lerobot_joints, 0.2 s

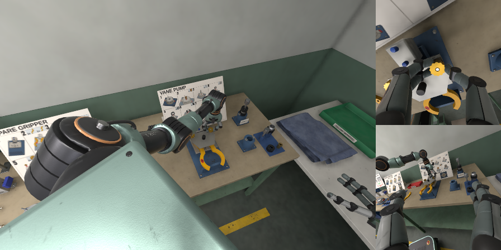R joints 32 18 50 96 -91 12, 601 -177 1147, 16 97 -16, 92 -21 -33, 126, tips 0 -75 146, 12 74 147, -12 74 147. L joints 39 13 44 10 -84 118, 599 367 970, 0 0 -100, 60 -80 0, 20, tips 0 19 144, 12 -17 146, -12 -18 146. Torso joints 945. Base. Head 46 51. Camera 110 55 1701, 44 45 -77, 72 -70 0
{"right_j1.pos": 31.7, "right_j2.pos": 17.8, "right_j3.pos": 50.3, "right_j4.pos": 96.1, "right_j5.pos": -90.9, "right_j6.pos": 12.3, "right_grip.pos": 100, "right_thumb_x.pos": 0.0, "right_thumb_y.pos": -74.9, "right_thumb_z.pos": 145.6, "right_index_x.pos": 11.5, "right_index_y.pos": 73.6, "right_index_z.pos": 146.7, "right_middle_x.pos": -11.5, "right_middle_y.pos": 73.6, "right_middle_z.pos": 146.7, "left_j1.pos": 38.7, "left_j2.pos": 13.1, "left_j3.pos": 44.5, "left_j4.pos": 10.2, "left_j5.pos": -83.8, "left_j6.pos": 117.7, "left_grip.pos": 16, "left_thumb_x.pos": 0.0, "left_thumb_y.pos": 18.8, "left_thumb_z.pos": 144.3, "left_index_x.pos": 11.5, "left_index_y.pos": -17.2, "left_index_z.pos": 145.8, "left_middle_x.pos": -11.5, "left_middle_y.pos": -18.5, "left_middle_z.pos": 146.0, "t1.pos": 945.0, "forward.pos": 0.0, "left.pos": 0.0, "turn_left.pos": 0.0, "pan.pos": 45.8, "tilt.pos": 50.6}

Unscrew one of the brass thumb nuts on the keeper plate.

{"right_j1.pos": 31.6, "right_j2.pos": 17.9, "right_j3.pos": 50.4, "right_j4.pos": 96.1, "right_j5.pos": -90.9, "right_j6.pos": 12.3, "right_grip.pos": 100, "right_thumb_x.pos": 0.0, "right_thumb_y.pos": -74.9, "right_thumb_z.pos": 145.6, "right_index_x.pos": 11.5, "right_index_y.pos": 73.6, "right_index_z.pos": 146.8, "right_middle_x.pos": -11.5, "right_middle_y.pos": 73.6, "right_middle_z.pos": 146.8, "left_j1.pos": 38.8, "left_j2.pos": 13.2, "left_j3.pos": 44.2, "left_j4.pos": 10.2, "left_j5.pos": -83.9, "left_j6.pos": 148.1, "left_grip.pos": 4, "left_thumb_x.pos": 0.0, "left_thumb_y.pos": -10.2, "left_thumb_z.pos": 129.3, "left_index_x.pos": 11.5, "left_index_y.pos": 6.5, "left_index_z.pos": 135.7, "left_middle_x.pos": -11.5, "left_middle_y.pos": 5.5, "left_middle_z.pos": 136.0, "t1.pos": 945.1, "forward.pos": 0.0, "left.pos": 0.0, "turn_left.pos": 0.0, "pan.pos": 45.8, "tilt.pos": 50.6}
